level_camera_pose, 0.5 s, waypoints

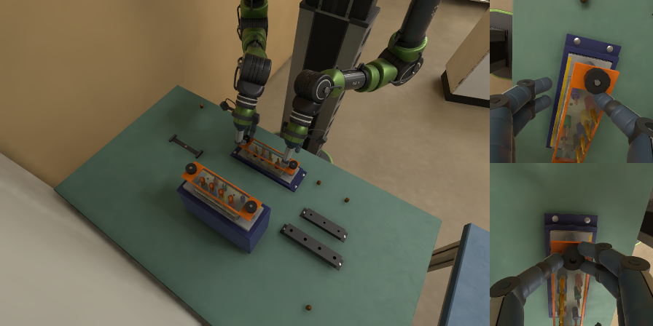R -8 675 520, 2 100 3, 45 -3 89, 16, tips 0 -17 144, 12 16 146, -12 16 146. L 135 679 451, 0 100 -1, -46 -1 -89, 48, tips 0 35 146, 12 -30 147, -12 -30 147. Base. Camera 763, -1 85 53, 100 2 0
R498669380502600503545497589016t500500500i500500500m500500500 L534670363500600499454499411048t500500500i500500500m500500500 B500500500

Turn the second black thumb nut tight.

R498669380502600503545497589001t500521491i500482493m500480491 L542670356501600500454500411044t500496499
